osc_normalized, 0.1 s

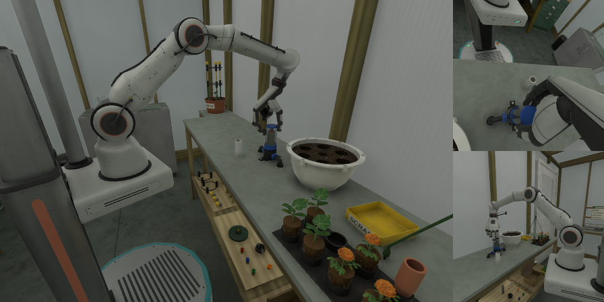R 673 -147 152, 16 -28 -95, -47 82 -32, 48, tips 26 31 177, 34 100 178, 9 102 177, -15 61 80, -31 59 73. Base. Camera -79 -722 455, 58 70 -41, 76 -65 -2

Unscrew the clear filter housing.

[0.000, 0.000, 0.000, 0.000, 0.000, 0.000, 0.51, 0.000, 0.000, 0.000, 0.000, 0.000, 0.000, 0.000, 0.000, 0.000, 0.000, 0.000, 0.000, 0.000, 0.000, 0.000, 0.000, 0.000, 0.000]
